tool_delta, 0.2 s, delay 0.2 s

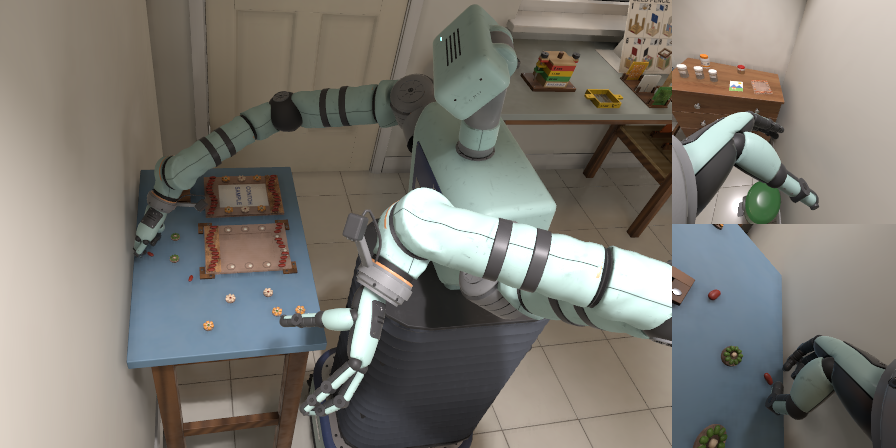R -305 1004 858, -19 98 8, -41 0 -91, 10, tips 15 23 91, 15 56 91, 5 36 62. L 32 544 320, -83 55 -12, -32 -28 91, 81, tips 13 10 103, 18 -89 104, 3 -89 105. Base. Camera 1023, 10 71 70, 99 -13 0

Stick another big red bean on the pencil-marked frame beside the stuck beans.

R506500514502500509501t500500500i501501500m500500500 L500500500500500500500 B500500500
